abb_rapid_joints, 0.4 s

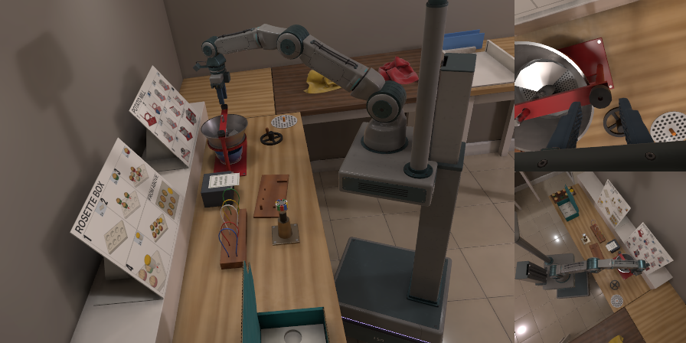R joints 3 54 -1 48 0 78 161, 738 -40 237, 0 -1 -100, 27 -96 0, 42. Torso joints 595. Base. Camera -164 1330 995, 41 -71 -58, -90 -42 -13
MoveAbsJ [2.9,54.1,-0.9,48.1,0.5,78.0,160.7], vmax, fine, tool0;
g_MoveTo 42.0;
Set_torso [594.7];
Set_base [0.0,0.0,0.0];

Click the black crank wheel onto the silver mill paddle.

MoveAbsJ [2.9,54.0,-1.0,47.8,0.5,78.5,160.7], vmax, fine, tool0;
Set_base [-0.1,0.0,0.0];
